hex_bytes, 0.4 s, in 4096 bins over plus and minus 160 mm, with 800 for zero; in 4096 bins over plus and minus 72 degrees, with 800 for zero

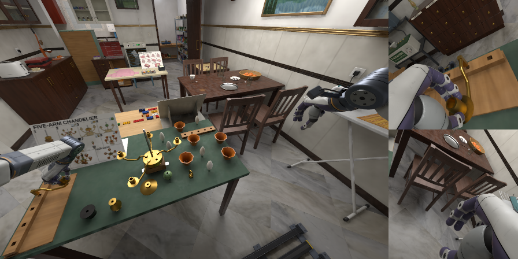R 417 302 407, 2 100 9, 17 -9 98, 34, tips 14 23 124, 24 71 126, 6 72 125, -10 40 66, -21 39 60. L -653 601 337, -10 99 -3, 81 10 58, 17, tips 14 -31 124, 24 -63 125, 6 -62 125, -10 -42 56, -22 -42 51. Base. Head 0 40. Camera 1480, 0 64 77, 100 0 0

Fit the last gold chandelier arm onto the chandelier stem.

800800800800800800A588008008008008008008008008008008008008008008007FC7F37B9800800800FA8800800800800800800800800800800800800800800800800800800800800
